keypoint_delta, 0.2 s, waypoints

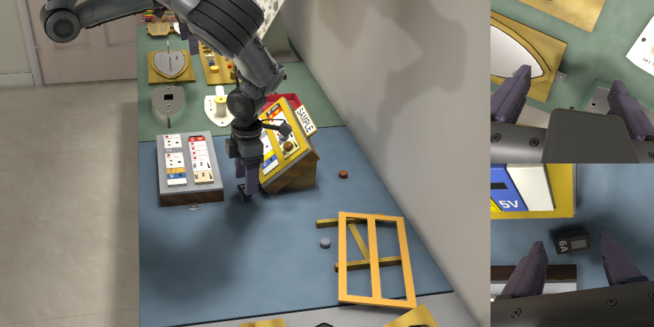R 4 739 1081, 0 100 0, 32 0 -95, 62. L -174 638 1701, 6 99 16, 35 12 -93, 94. Base. Camera 789, 0 54 84, 100 0 0

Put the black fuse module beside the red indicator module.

R499514501 B500500500
